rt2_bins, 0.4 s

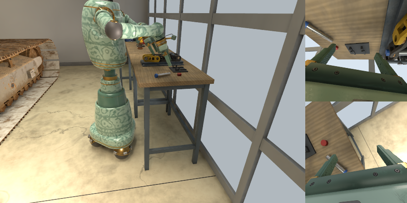R 490 -334 998, 43 1 -91, -5 -100 -4, 110. L 389 2 997, 50 -11 -86, 23 97 1, 108. Base. Camera 407 -1517 1281, -2 90 -44, 100 3 2

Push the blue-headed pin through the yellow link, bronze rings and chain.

0 127 133 126 128 127 139 93 135 123 127 127 126 120 98 128 128 128
